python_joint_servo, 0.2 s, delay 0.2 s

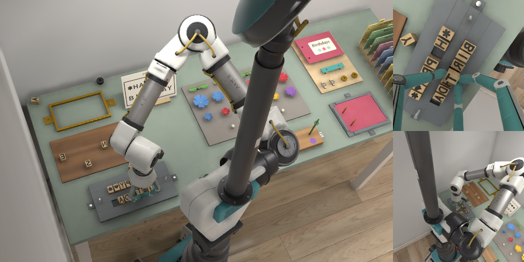R joints 124 -2 -113 120 -75 57 127, 252 110 49, 2 1 -100, -97 26 -2, 16, tips 0 -31 201, 6 3 199, -6 3 200. Torso joints 288. Base. Camera -262 499 1572, 34 -39 -86, -61 -79 11
arm.servo_j([2.158, -0.038, -1.965, 2.102, -1.314, 0.994, 2.225])
arm.gripper.move(0.016)
arm.move_thumb(0.000, -0.031, 0.201)
arm.move_index(0.006, 0.003, 0.199)
arm.move_middle(-0.006, 0.003, 0.200)
torso.move(0.288)
base.move(0.000, 0.000, 0.000)

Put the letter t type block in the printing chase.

arm.servo_j([2.137, -0.049, -1.994, 2.104, -1.358, 0.961, 2.256])
arm.gripper.move(0.001)
arm.move_thumb(0.000, -0.026, 0.200)
arm.move_index(0.004, -0.001, 0.198)
arm.move_middle(-0.004, 0.000, 0.199)
